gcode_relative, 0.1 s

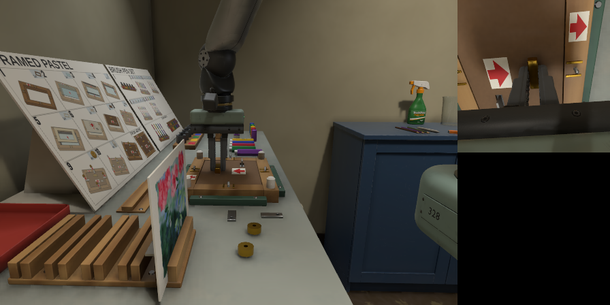R 430 -304 39, 0 0 -100, 100 0 0, 11. Base. Camera 392 326 219, 2 -97 -23, -100 -2 0

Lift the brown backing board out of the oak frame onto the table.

G91 G1 X0.0 Y0.0 Z5.5 A0.0 B0.0 C0.0 S0.0
